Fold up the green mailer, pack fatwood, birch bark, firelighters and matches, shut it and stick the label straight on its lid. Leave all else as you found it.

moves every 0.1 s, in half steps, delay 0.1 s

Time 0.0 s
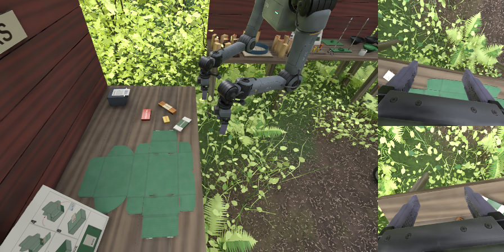C546 R529687504500600500503500400094e600623560 L545672416500600500503500400094e628625452

hold
B502504502
B507513509
B513525517
B519536524
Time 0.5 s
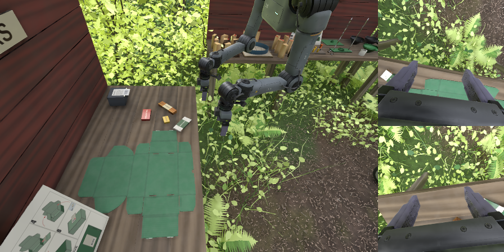C546 R527687496500600500506500400094e596623554 L545672409500600500506500400094e627625446

B523545530
B526550533
B527552535
B526551534
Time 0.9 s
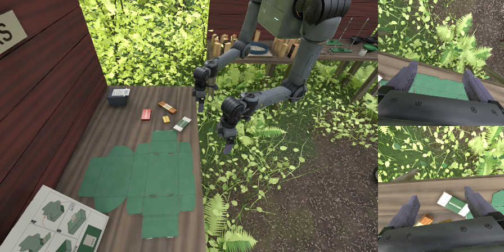C546 R519686463500600500515500401094e581623529 L546672379500600500515500401094e623625425

B524547531
B520539526
B515529519
B509517512
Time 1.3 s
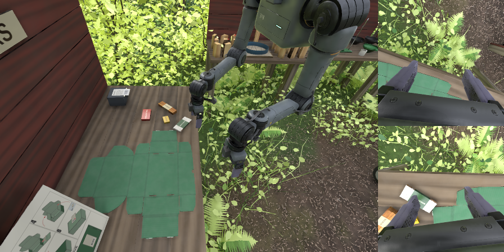C546 R514686436500600500523500403094e572623506 L548672354500600500523500403094e622625406

hold
hold
hold
hold
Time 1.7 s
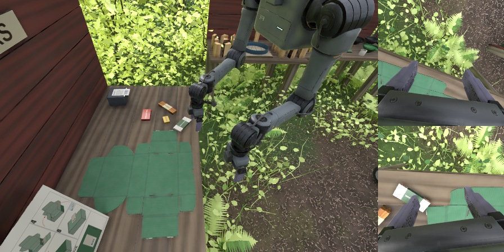C546 R515687435500600500524500403094e571623505 L549672353500600500524500403094e622625405

hold
hold
hold
hold
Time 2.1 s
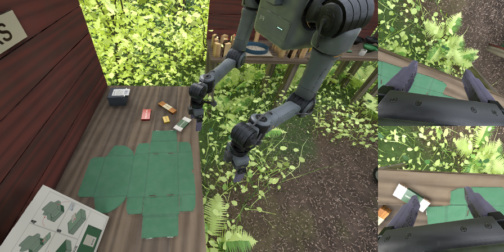C546 R515687434500600500524500403094e571623505 L549672353500600500524500403094e622625405

hold
R498498498
R491494491497500504500
R481486477494500509500
R469478463492498513500
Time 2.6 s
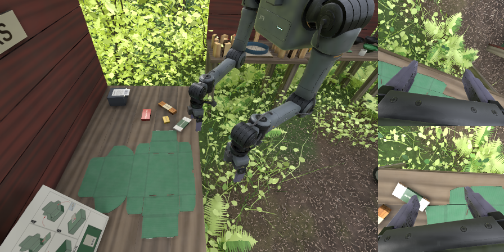C546 R513686433498600499524499403094e570623504 L549672353500600500524500403094e622625405

R460468449489498517500
R453458436487498520500e457488487
R449448425482496523500e447484488
R446438417478494525500e444480485
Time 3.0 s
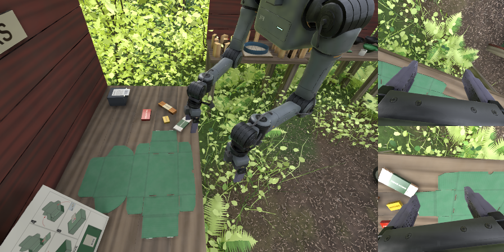C546 R504678420484598490526494404094e560620501 L549672352500600500524500403094e622625405

R450428407476492525500e440474480
R455420400474490524500e436468480
R464414397470488522500e432464479
R474412399471486520500e430458479
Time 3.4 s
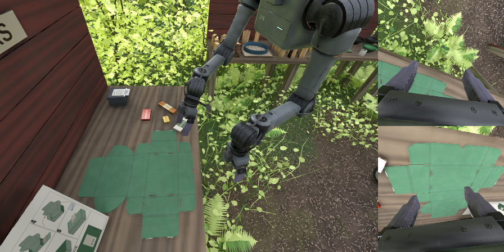C546 R493661399467590470535482408094e546613497 L549672352500600500524500403094e622625405

R487412403471484516500e428450478
R498416411474480512500e428442478
R504424424479478507500e430434479
R510434437484480501500e432428479
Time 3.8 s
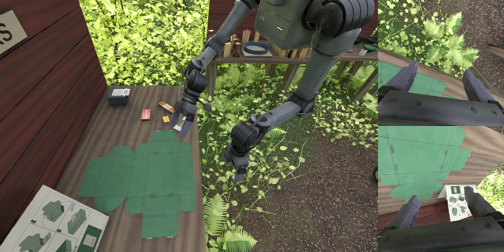C546 R491642378463577448549469419094e530600492 L549672352500600500524500403094e622625405

R515446454488480496500e436424482
R515458472497482493500e442420483
R507468491504486490500e446414483
R501474508508490487500e452412486
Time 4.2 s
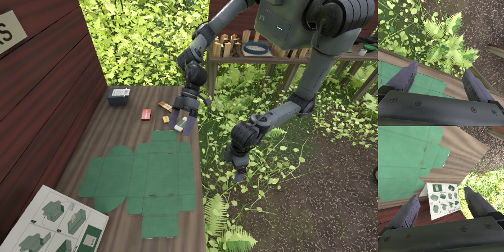C546 R494631369473575439559463428094e517583488 L549672353500600500524500403094e622625405

R490480525514496488500e459412489
R482482538518500487500e467414489
R474482549522506487500e473414490
R469480556524512490500e479418491
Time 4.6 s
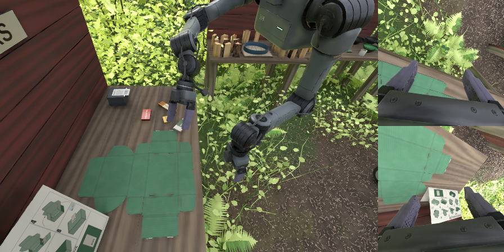C546 R491626376482583448557466425094e509563486 L549672352500600500524500403094e622625405

R464476559524516490500e485422492
R462474559522518491500e490432496
R465472557519520493500e494438499
R467472555517522495500e495442493
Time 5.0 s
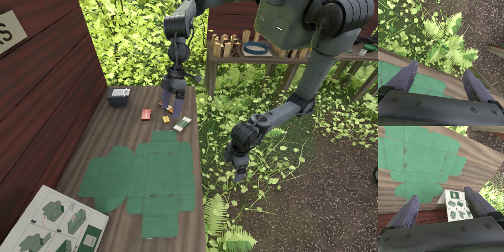C546 R483621389482592465544476414094e506548485 L549672352500600500524500403094e622624405

R470474548517520497500e500450498
R475476541512516498500e498462498
R481478531510514500500e503470496
R486486522506510499500e503476496
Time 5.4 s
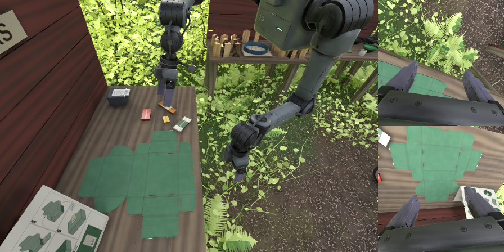C546 R477615399481595478531484406094e506539485 L549672352500600500524500403094e622624405

R494494511504504499500e500490498 Le500506500
R497496506502502500500
hold
hold
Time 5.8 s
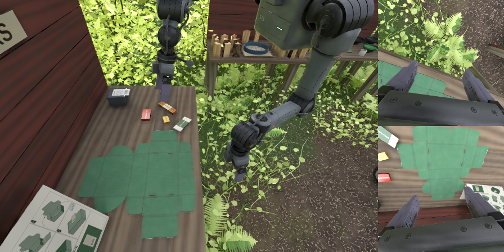C546 R475613401480596481527487405094e506537485 L549672352500600500524500403094e622625405

hold
hold
L494498499
L482494497497502504500
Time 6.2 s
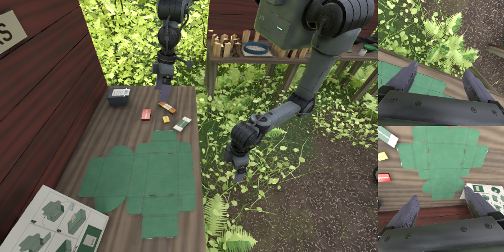C546 R475614402480596481527487405094e506537485 L549672352500600500524500403094e622625405

L464486494493502507500
L447480492491502509500
L431472491488504510500e474502472
L414462492486506514500e469502469
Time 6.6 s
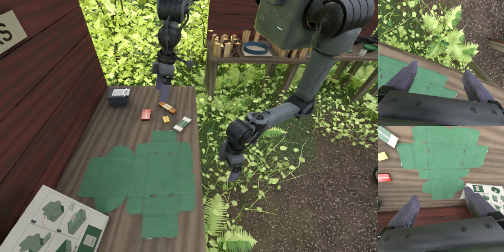C546 R475614401480596481527487405094e506537485 L539668351495600494523496403094e618626400

R500500500 L402454494483506520500e466500460
L389446497480506523500e461496453
L382436502480508525500e454492448
L377428509481510527500
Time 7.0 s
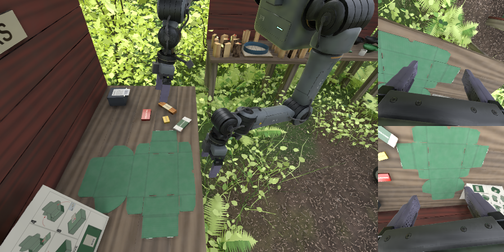C546 R475614401480596481527487405094e506537485 L516657350479596481519485403094e609625389

L376424517481510529500
L377420525483512532500
L384418532485514532500e442472432
L392420540485514530500e439462424
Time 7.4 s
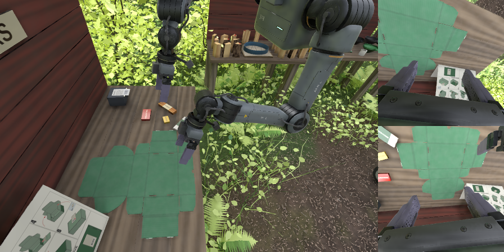C546 R475614401480596481527487405094e506537485 L489640355457585471516476404094e597620374

L407428538487514528500e444454422
L421442538492516525500e449446425
L438456531495516519500e453438426
L455470517496514514500e457430424
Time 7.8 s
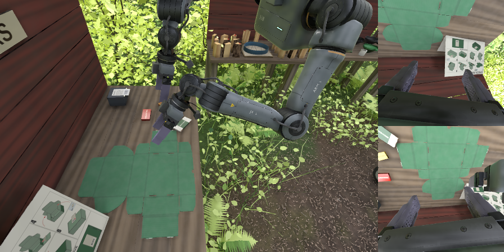C546 R475614402480596481527487405094e506537485 L470625363438572470511470405094e585607356

L469480505497514506500e463424427
L473476506493520503500e464418435
L471468514490528500500e464418444
L476468512488534498500e469420453
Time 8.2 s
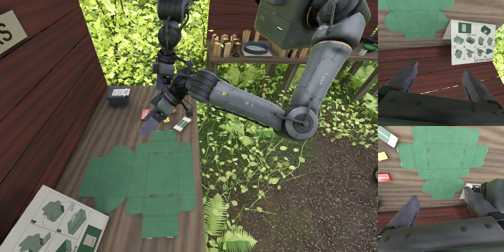C546 R475614401480596481527487405094e506537485 L462620366431567475500465406094e577590342

L484472501487532494500e476420458
L496480485487526490500e482418461
L506486477490522488500e490418462
L514494476500514486500e495422467
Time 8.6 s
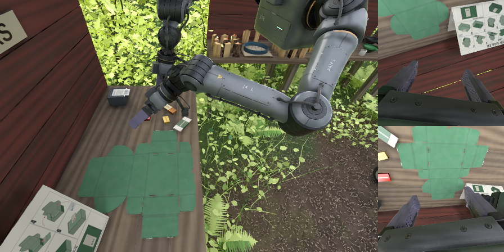C546 R475614401480596481527487405094e506538485 L460614365430569484477457413094e573572333

L521502483515502484500e496428475
R500500500 L527506486525494484500e499432480
L533508481525488482500e503434480
L539506472525484480500e507438483
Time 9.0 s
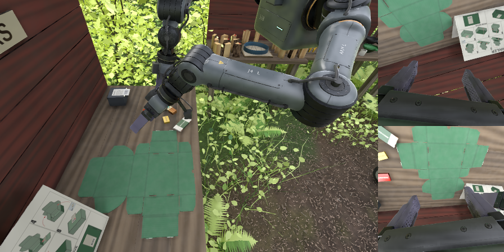C546 R475614401480596481527487405094e506538485 L465615361438578493472470409094e573556327

L542504466524480479500e510444485
L547502461522478479500e512446488
L547500461522476479500e514450488
L547500461520476479500e514458490
